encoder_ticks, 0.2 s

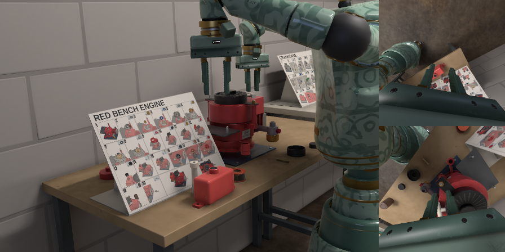R joints 120 48 -103 135 132 -99 7, 345 -170 1019, 0 0 -100, 95 32 0, 21. L joints 111 66 -81 96 152 -140 1, 468 400 1111, 1 -1 -100, 100 10 0, 34. Torso joints 304. Base. Camera 458 1359 1263, 8 -97 -24, -100 -7 -5
3411,2590,876,3587,3551,925,2125,21,3308,2803,1128,3140,3774,452,2059,34,304,0,0,2048

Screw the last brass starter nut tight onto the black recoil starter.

3459,2700,837,3582,3583,891,2194,21,3308,2803,1127,3140,3774,452,2060,34,304,0,0,2048
